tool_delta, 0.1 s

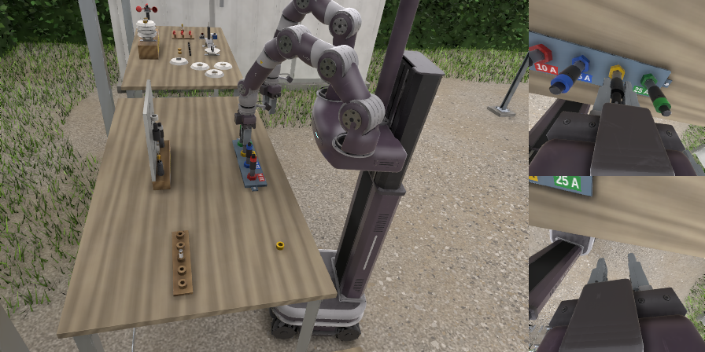R 73 694 1457, 1 100 -1, -56 1 83, 39. L -20 730 1237, 0 100 0, -29 0 96, 24. Base. Camera 815, 5 59 81, 100 -8 0

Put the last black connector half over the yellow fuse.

R500500500 L500500502500501553476 B500500500
